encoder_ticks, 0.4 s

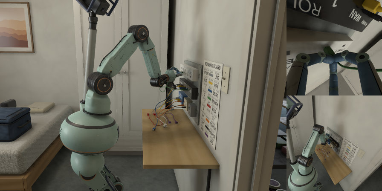R joints -17 29 122 -12 -79 -86, 589 240 1148, 86 47 18, -48 87 3, 0, tips 0 -9 132, 9 1 134, -6 1 135. Torso joints 285. Base. Camera -144 -1226 1344, 29 93 -23, 96 -29 1
1853,2380,3442,1910,1151,1067,0,0,-9,132,9,1,134,-6,1,135,285,0,0,2048

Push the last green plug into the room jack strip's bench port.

1851,2378,3447,1911,1148,1066,16,0,-21,133,19,10,132,-18,11,133,285,0,0,2048
